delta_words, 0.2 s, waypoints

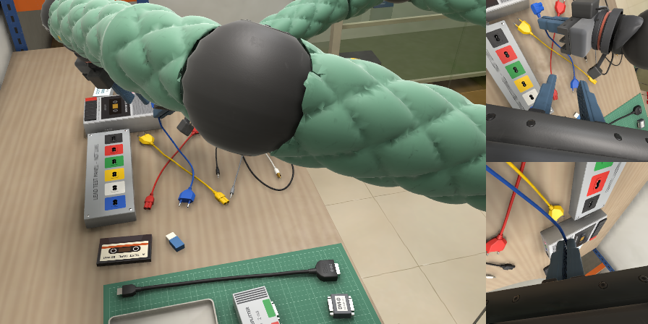R -198 623 967, -61 67 44, -79 -42 -45, 3. L -213 504 840, 35 90 28, 88 -21 -42, 32. Camera 727, -1 62 78, 100 1 0

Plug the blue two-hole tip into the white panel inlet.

R left 2 up 10 near 21 tipaway 2 ccw 1 tipleft 8 close 3 L left 6 down 12 away 26 ccw 6 tipright 2
